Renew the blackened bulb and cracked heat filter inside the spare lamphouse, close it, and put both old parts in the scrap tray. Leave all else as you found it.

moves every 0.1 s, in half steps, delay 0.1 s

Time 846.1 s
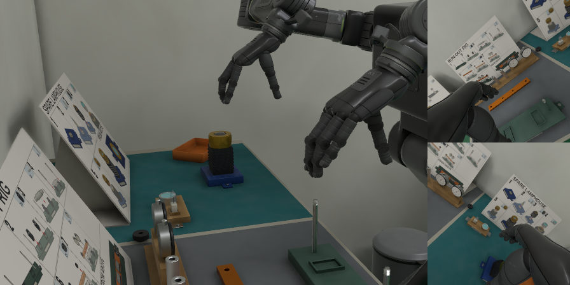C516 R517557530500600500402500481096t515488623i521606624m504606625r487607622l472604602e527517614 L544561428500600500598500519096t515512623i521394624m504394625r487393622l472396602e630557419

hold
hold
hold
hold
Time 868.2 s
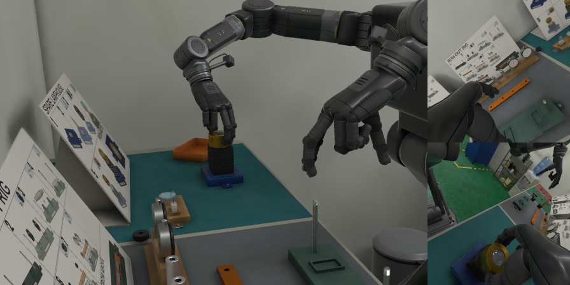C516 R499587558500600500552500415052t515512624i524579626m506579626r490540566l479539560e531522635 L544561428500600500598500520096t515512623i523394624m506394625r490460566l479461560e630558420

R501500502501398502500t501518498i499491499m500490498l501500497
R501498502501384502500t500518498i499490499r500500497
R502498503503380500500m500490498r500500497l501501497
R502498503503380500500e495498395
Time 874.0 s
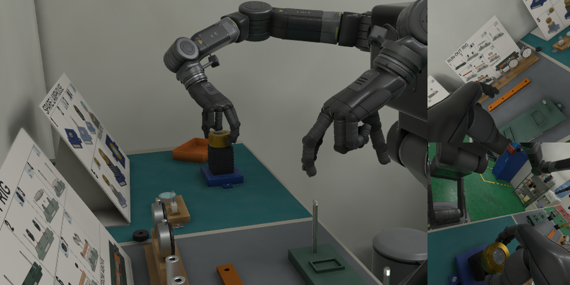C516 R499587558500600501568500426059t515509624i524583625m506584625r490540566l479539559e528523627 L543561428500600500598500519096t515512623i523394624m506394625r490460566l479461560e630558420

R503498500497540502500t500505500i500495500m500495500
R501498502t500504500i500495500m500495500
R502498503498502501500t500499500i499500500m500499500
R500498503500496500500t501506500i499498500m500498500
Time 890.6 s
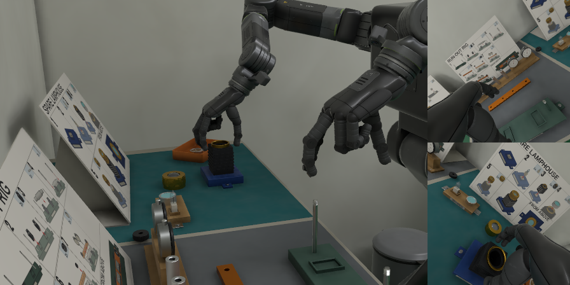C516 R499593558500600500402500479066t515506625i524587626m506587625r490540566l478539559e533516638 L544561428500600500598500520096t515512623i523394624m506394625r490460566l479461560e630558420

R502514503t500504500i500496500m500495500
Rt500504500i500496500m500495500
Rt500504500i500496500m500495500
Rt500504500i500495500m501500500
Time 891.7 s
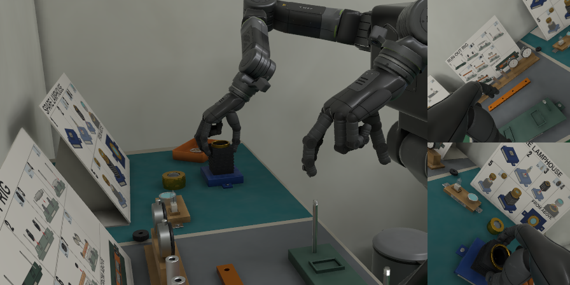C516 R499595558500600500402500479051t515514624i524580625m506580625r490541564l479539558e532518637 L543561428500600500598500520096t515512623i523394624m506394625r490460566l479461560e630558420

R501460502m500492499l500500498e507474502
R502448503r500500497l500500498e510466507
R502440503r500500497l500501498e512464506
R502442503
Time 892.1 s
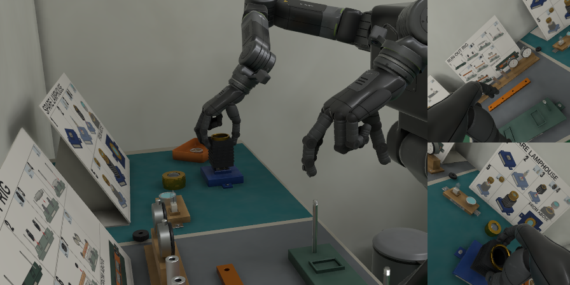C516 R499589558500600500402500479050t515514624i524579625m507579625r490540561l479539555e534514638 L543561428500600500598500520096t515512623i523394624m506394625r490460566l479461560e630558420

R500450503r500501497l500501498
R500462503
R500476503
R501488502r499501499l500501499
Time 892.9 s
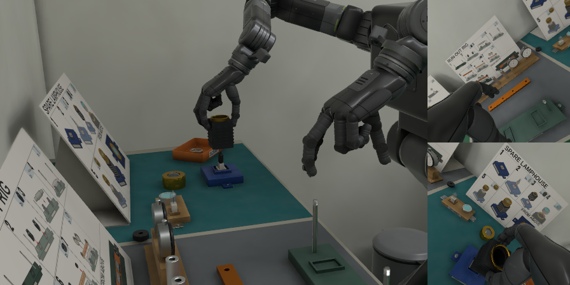C516 R499579558500600500402500479050t515514624i524579625m507579625r490542557l478542552e536509639 L544561428500600500598500520096t515512623i523394624m506394625r490460566l479461560e630558420

R438502530
R423508537501500502500
R415524540501502502500
R417540539
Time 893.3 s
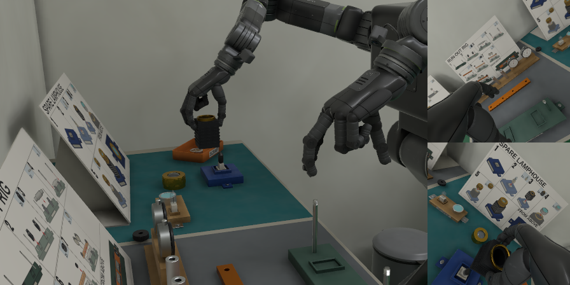C516 R489580563500600500402500479050t515514624i524579625m507579625r490543556l478542551e536511642 L544561428500600500598500520096t515512623i523394624m506394625r490460566l479461560e630558420

R424552535e490532497
R435556530e490530493
R457552522e489526488
R473548514498502501500
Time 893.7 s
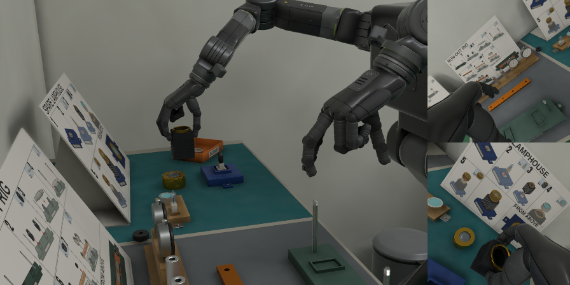C516 R473589569500600501402500479050t515514624i524579625m507579625r490543556l478542551e534517641 L543561428500600500598500520096t515512623i523394624m506394625r490460566l479461560e630558420

R490536507
R498528504
R501520502
R501516502t501511499i499495500m499494499
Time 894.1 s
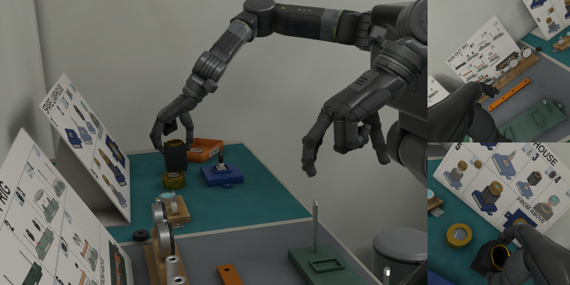C516 R469598571500600500402500480050t515514624i524579625m507579625r490543556l478542551e533521640 L543561428500600500598500520096t515512623i523394624m506394625r490460566l479461560e630558420

R501510502t500504500i500498500m500498500
Rt500499500i500501500m500501500
Rt500499500i500501500
Rt500499500i500502500m500502500
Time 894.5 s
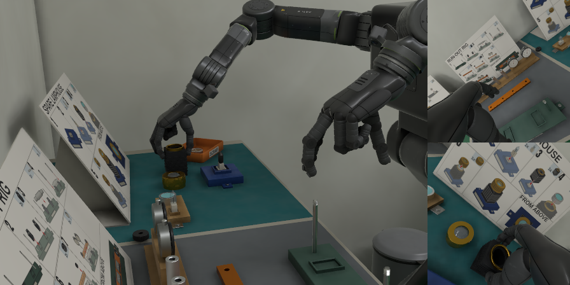C516 R469600571500600500402500480053t515512624i524580625m507580626r490543556l478542551e532523639 L543561428500600500598500520096t515512623i523394624m506394625r490460566l479461560e630558420

R502498503t500498500i500502500m500503500
Rt500495500i500505500m500506500r500499502l500499501
Rr500497503
Rm500503500r500498506l501498505
R501492502t500499500r500499504l501499504 L498498507t500496501i500507501m500504500
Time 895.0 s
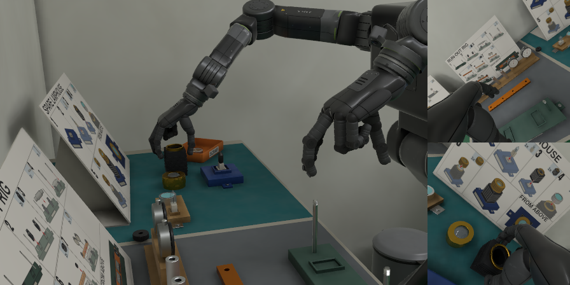C516 R470600571500600500402500480063t515508624i524586625m507586626r490540558l478541552e533523639 L543561428500600500598500520096t515512623i523394624m506394625r490460566l479461560e630558420

R501476502r500500503 L484504519t500491501i500512501m500509500
R504458502t500505500i500496500m500496500r500500505l501500505 L469512535t500489501i501514501m500512500
R512452499t500510500i500490500m500490500 L450520554t500487500i501512500m500512500
R524456492500498500500t500512500i500488500m500488500 L436526569t500488500i500511500m500512500
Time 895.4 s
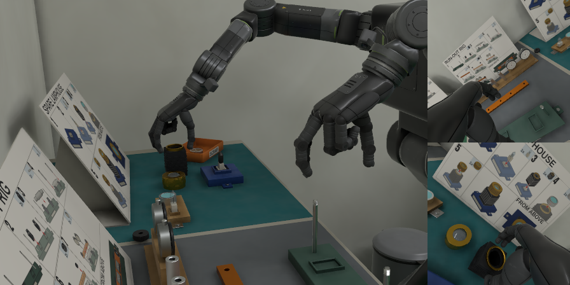C516 R470595571500600500402500480059t515509624i524584625m507584626r490540564l479539558e533521640 L539563432500600500598500520081t515502624i524408626m506404625r490460566l479461560e627557420

R540470483t500511500i500488500m500488500l500500501 L428528575t500487500i500511500m500512500
R559486476t500510500 L427528576t500486500i500511500m500512500
R581496468t500507500i500495500m500494500 L427530576t500488500i500512500m500512500
R592498463t500503500i500496500m500496500 L428530578t500490500i500512500m500512500
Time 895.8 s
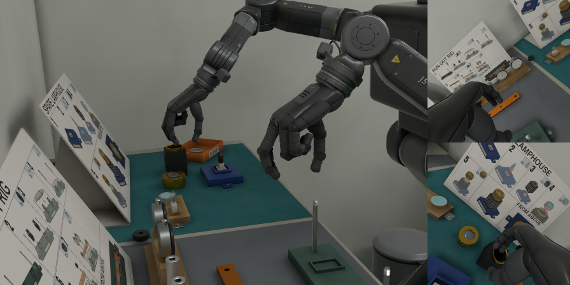C516 R479591567499600500402500480032t515523625i524570625m507571626r490540566l479539560e534517641 L525569446501600500598499520050t515486624i524422626m506419625r490460566l479461560e611563424

R592500463i500499500m500498500e495490484 L428530578t500491500i500506500m500511500
R580502467t500505499i499496500m500496499r500500499l500500499e494488482 L426530579t500493500i500504500m500505500
R561502475t499500500i499500500m500499500r500501500l500499500 L426530579t500497500m500504500
R540502483t500501500r500500501l500499500 L427530576t500501500m500501500
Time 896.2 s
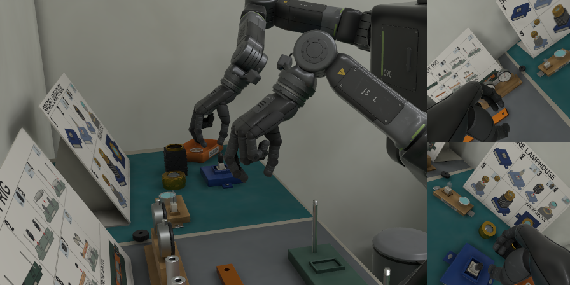C516 R495591560499600500402499480025t515527624i524567625m507566625r490540566l479539559e534516639 L510576461501600500598499519030t515476624i524431626m506431625r490460566l479461560e594569433

Ri500501500r500500501l500500501 L427530576t500494499i500504499m500505499r500500499l500500499
R509500499 L427530576t500499500i500501500m501500500r500500499l499500500
L428530578t500499500i500499500r499500500l500500501
L428530578i500498500m500499500r500500501l500500501
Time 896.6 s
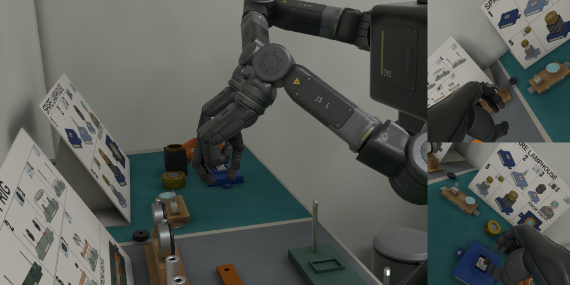C516 R499591558499600500402500480026t515526624i523568625m507567626r490540566l478539560e533515637 L495582476501600500598499519024t515473624i524434625m506433625r490460566l478461559e580572445

L428530575
L430530574
L433528571
L438524565
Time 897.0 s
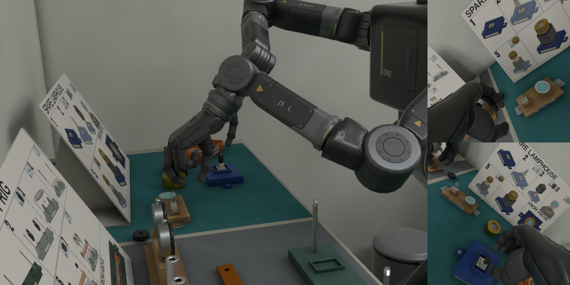C516 R499591558500600500402500480026t515526624i523567625m507567626r490540566l478539560e533515637 L481589492501600500598499519027t515474624i524432625m506433625r490460566l478461560e569572458

L454518546
L471512528
L488504511
L498500504
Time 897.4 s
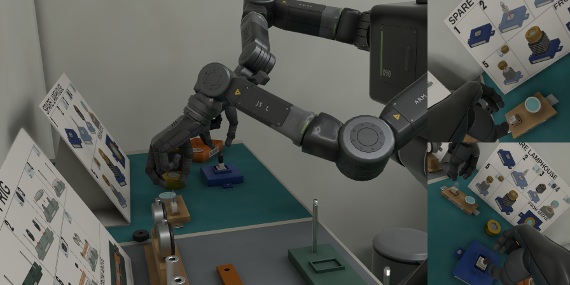C516 R499591558500600500402500479026t515526624i523567625m507567626r490540566l478539560e533515637 L472593500501600500598499519027t515474624i524432625m506433625r490460566l478461560e562570469

hold
hold
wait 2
L503496498
R503498498
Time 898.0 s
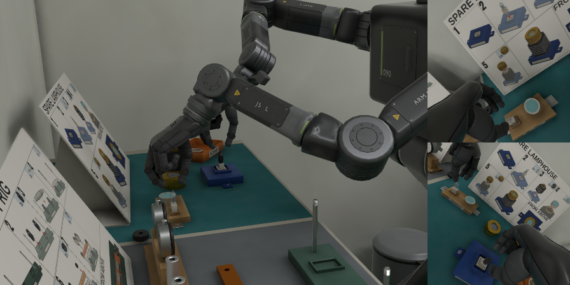C516 R499591558500600500402500479026t515526624i523567625m507567626r490540566l478539560e533515637 L472593501500600500598500519027t515474624i524432625m506433625r490460566l478461560e562570470

L503496498
hold
hold
R502508499 L503508500
R502522499 L504522499
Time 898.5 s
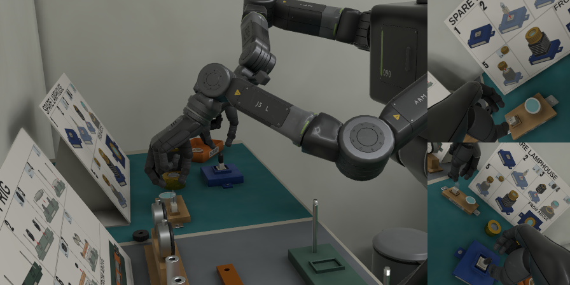C516 R499591558500600500402500479026t515526624i523567625m507567626r490540566l478539560e533515637 L472593500500600500598500519027t515474624i524432625m506433625r490460566l478461560e562570469

R503534500 L503534498
R503536500 L503536498
R503538500500502500500 L502538499
R502534499t500503500i500497500m500497500 L504536499t500497500i500502500m500502500
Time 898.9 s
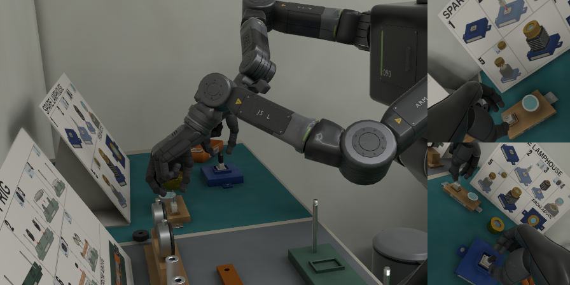C516 R499597558500600500402500479026t515526624i523567625m507567626r490540566l478539560e532519636 L472598500500600500598500520027t515474624i524432625m506433625r490460566l478461560e564573469

R502528499t500505500i500495500m500494500 L503530500t500495500i500504500m500504500
R503520500t500505500 L503522500i500504500m500504500
R503510500t500504500i500495500m500494500 L502510499t500496500i500504500m500504500
Rt500504500i500495500m500494500 Lt500496500i500504500m500504500
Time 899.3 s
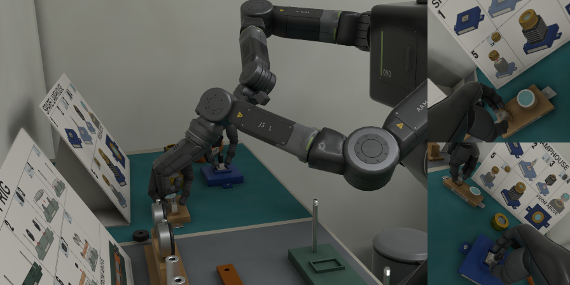C516 R499603558500600500402500480017t515531624i523563625m507562626r490540566l478539560e531523635 L473605500500600500598500519019t515470624i524436625m506436625r490460566l478461560e565576470

Rt500504500i500495500m500494500 Lt500496500i500504500m500504500
Rt500504500i500495500 Lt500496500i500505500m500504500
Rt499500500i500495500m500499499 Lt500496500i500505500m500505500
Rt500504499i500498499m499496498r500500499l500500499 Lt500501500i500503500m500502500
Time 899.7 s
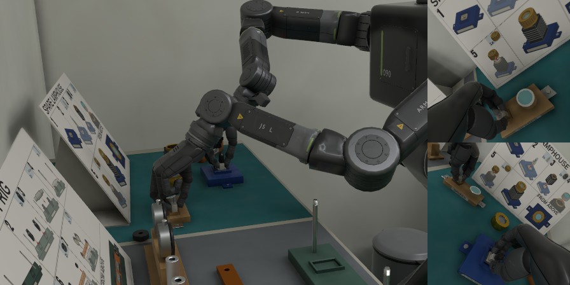C516 R499604558500600500402500480009t515533625i524558626m507558627r490540566l478539560e531523635 L473606500500600500598500519011t515466624i524440625m506441625r490460566l478461560e566576470

R503500500t501509497i499497498m499494497r500500497l501500498 Lt500496498i499501499m500501499r500500499l500500499
Rt501511496l501500497 Lt501491497i499502499m500502498r500500497l501500497
Rt501510497r500500497 Lt501490497i499502499
Ri500496499r500500497l501500497 Li499503499m500503499r500500497l501499497
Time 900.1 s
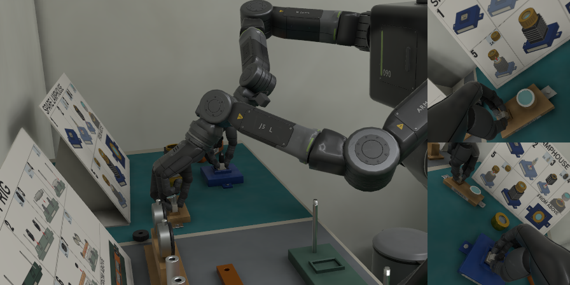C516 R499604558500600500402500480008t515534624i523558625m506557626r490540564l479539558e531523635 L473606500500600500598500519009t515465624i524441625m506442625r490460565l479461559e566576470

Rt500508498r500500497 Lt500493498i499504498r500500497l501500497
R503488500r500500497l501501498 Lm500504498r500500497l501500498
R503468500r500500497l500500498 Li500504499r500500497l500500498
R501456509500498500500
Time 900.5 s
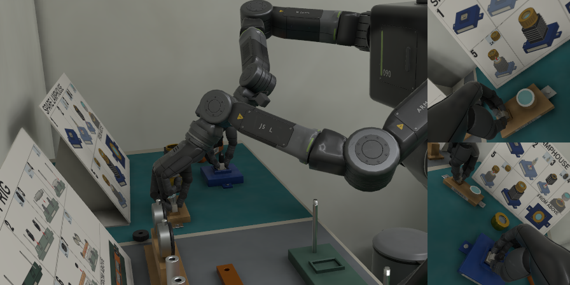C516 R499604558500600500402500480008t515534624i524558625m506557626r490540561l479539555e531523635 L473606500500600500598500519008t515464624i523441625m506441625r490460561l479461555e566576470

R498456521500496500500r500501497l500500498 Lr500500497l500500498
R492470543500494500500 L504486502
R487484567500490500500 L504468505t501493498r500499498l500499498
R484496591500486500500r499501499l500501499e547498585 L506456515
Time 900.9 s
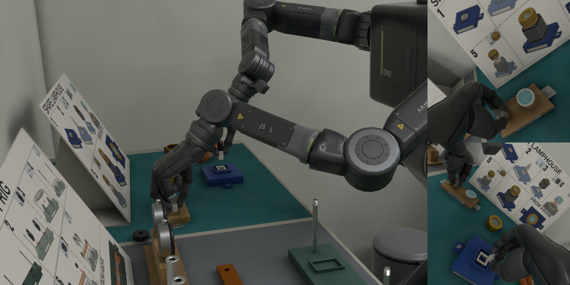C516 R498596562500600500402500478008t515534624i524557625m506557626r490541558l479540553e534519641 L473605500500600500598500520008t515465624i524441625m507441625r491460558l479461553e566576470

R482502605500484500500e558498594 L515458531
R481502610500484500500e564508592 L527472554r499499499l500499499e491498514
R480502611500484500500r500501499l500501499e570526590 L538486579e493506525
R479502610500484500500e572530581 L544494597
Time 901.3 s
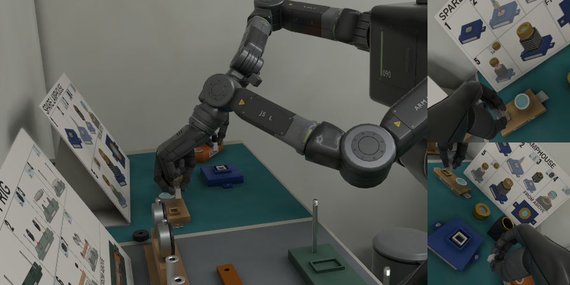C516 R495597582500600500405500468008t515534624i524557625m506557626r490541557l479541552e545519658 L475598506500600500598500520008t515465624i524441625m507441625r490459557l479459552e564574471

R479504610500484500500e571530570 L548500606r500499499l500499499
R480502604500484500500e565528559 L549500608500498500500
R482502600501484502500e560524548 L552500608
R486502582501486502500e544516533 L551500607
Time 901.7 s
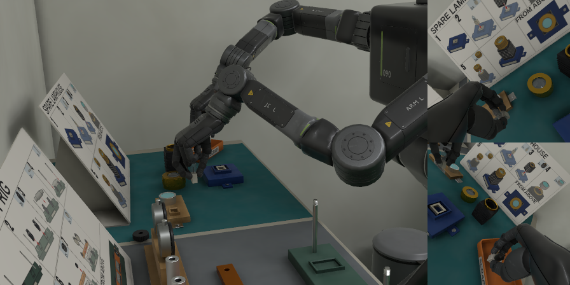C516 R490598604500600500409500458008t515534624i524557625m506557626r490542556l478541551e559525673 L484598526500600500598500520008t515465624i524441625m507441625r490458556l478458551e563577480

R490502561501490502500e530506520 L552500608e488500561
R495502534 L549500601e480484547
R498500514 L542500588e474470536
L532502568e477468527
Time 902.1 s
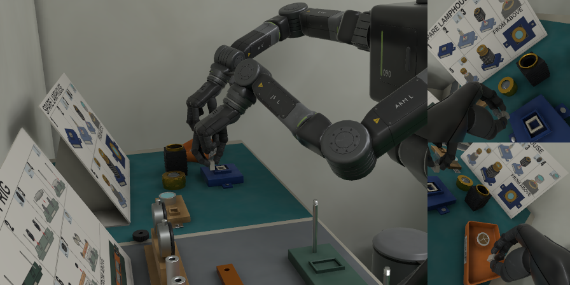C516 R488599617500600500412500452008t515534624i524557625m506557626r490542556l478541551e566527677 L494598548500600500598500520008t515465624i524441625m507442625r490458556l478458551e561577491

L522508543e486478518
L514508522e494490512
Rt501509497i499495498m500495498r500501500 Le498496507
R503496498500498500500
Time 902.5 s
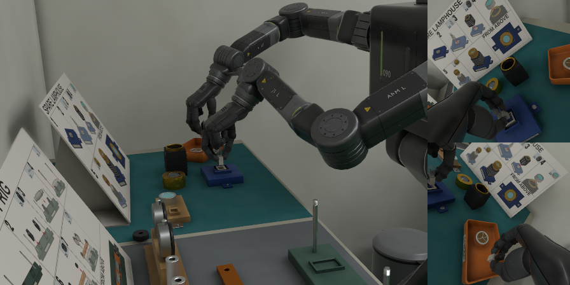C516 R488599617500600500412500452008t515534624i524557625m506557626r490542556l478541551e566527678 L499600558500600500598500520008t515465624i524441625m507442625r490458556l478458551e558573494

hold
R502496499
R502500499 L502498499500498500500
R502510499 L500500497499498498500
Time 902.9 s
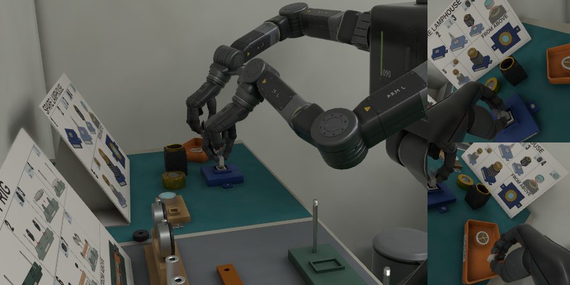C516 R488599617500600500413500451008t515534624i524557625m507557626r490543556l478541551e566527678 L499600558500600500598500520008t515465624i524441625m507442625r490458556l478458551e558573494

R500522497 L502502496498500497500e492486499
R500532497 L501502494496500498500e489482495
R503534498 L501504494496500498500e491482494
R503528498 L502508496e495488496
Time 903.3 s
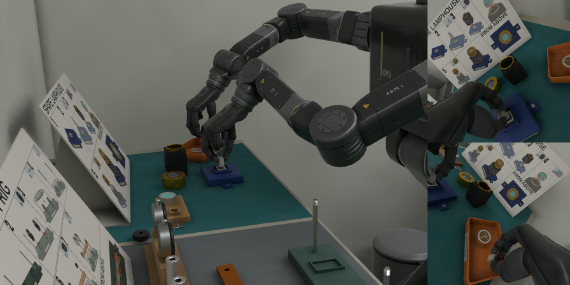C516 R487603617500600500413500451008t515534624i524557625m507557626r490543556l478541551e565528677 L499601558501600498598499521008t515465624i524441625m507442625r490458556l478458551e557571494

R504522499t501507498i499497499m500496499 L503510498e496490495
R502512499500500500500t500502500i500499500m500499500 L503514498e496492495
Rt500499500i500501500m500501500 L503512498e496492495
Rt500499500i500501500 L502510496e498496497
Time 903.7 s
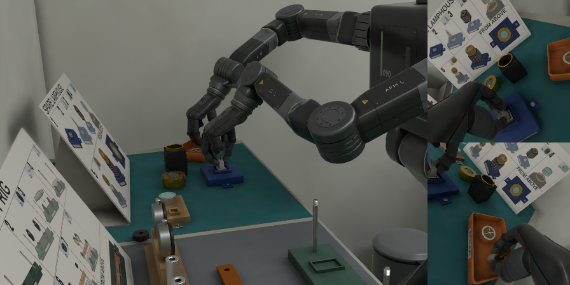C516 R488608617500600500413500451009t516534624i524557625m507557626r490543556l478541551e563529676 L499603558502600497598499521008t516465624i524442625m507442625r490458556l478458551e556569493

R503498498t500498500i500502500m500502500
Rt500498500i500503500m500503500
Rt500495500i500506500m500507500r500499501l500499501
Rt500496500i500506500m500507499r500498504l501498503
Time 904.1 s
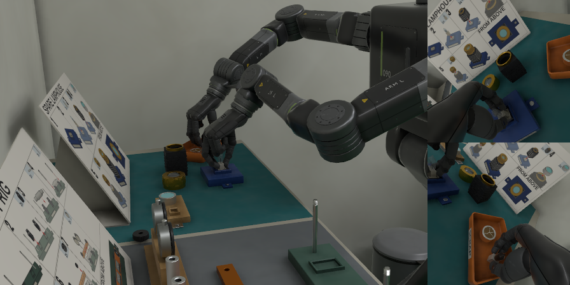C516 R488608617500600500413500451013t515531624i524560625m507559626r490543556l478541551e563529676 L499604557502600497598498521008t516465624i524442625m507442625r490458556l478458551e556568492

Rt500498500r500499503l501498505
Rr500499507l500499503
Rr500499505l500500502
R502496496r500499505l500500502
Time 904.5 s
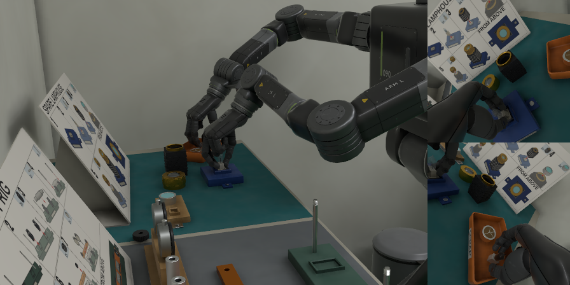C516 R488608617500600500413500451023t515528624i524565625m507566625r490541561l479539555e563529676 L499604557502600497598498521008t516465624i524442625m507442625r490458556l478458551e556568492

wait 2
Rr500500501l500500502
hold
Lt500496499i500502499m500502499
Rl501500501 Lt499500500i500501500m500501500e496490501
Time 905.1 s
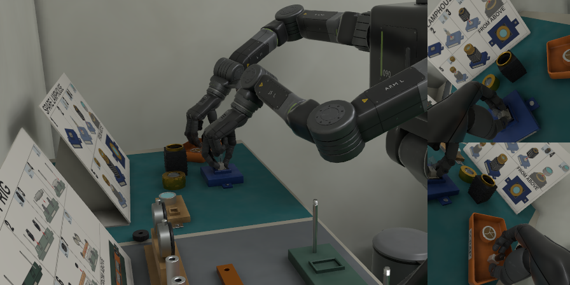C516 R488608617500600500413500451023t515528624i524566625m507566625r490540566l478539558e563529676 L499604557502600497598498521008t516465624i524442625m507442625r490458556l478458551e556568492

Lt500501500i500499500m500499500
Lt500501500i500498500m500498500
L503488500t500502500i500497500m500497500e493486500
L503466500t500503500i500497500m500497500e485466496
